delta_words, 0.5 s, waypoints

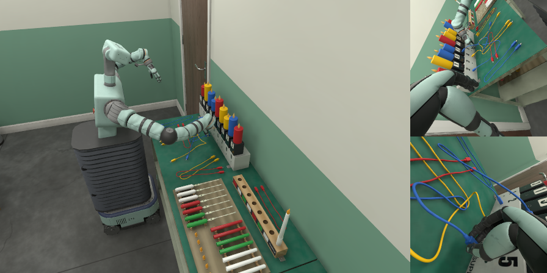R 15 1030 1390, 21 97 7, -31 0 95, 7, tips 12 28 104, 20 47 105, 5 49 105. L -374 838 1834, 15 98 14, -69 0 72, 81, tips 13 10 103, 18 -89 104, 3 -90 105. Base. Camera 1076, 0 60 80, 100 0 0

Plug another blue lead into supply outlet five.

R right 19 up 1 away 8 cw 2 close 7t503514495i498491496m499494497 L right 0 B500500500
